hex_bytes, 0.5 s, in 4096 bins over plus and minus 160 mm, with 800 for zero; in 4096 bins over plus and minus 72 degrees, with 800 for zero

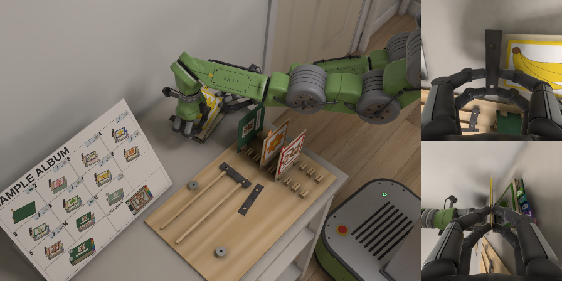R 19 1170 1019, -96 18 -21, 12 96 27, 0, tips 19 -8 146, 18 8 147, -18 8 146, -18 -7 147. L -69 1181 919, 0 100 1, 52 -1 86, 16, tips 18 17 131, 18 -15 130, -18 -16 130, -18 16 130. Base. Camera 1236, -1 80 59, 100 1 0

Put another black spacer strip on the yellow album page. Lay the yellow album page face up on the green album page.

7F28308027777F87FCDBA80078680A80088180680086D81080076D8077D585C8B680880A800FD58007F37F08008008008008008008007F97F0800800800
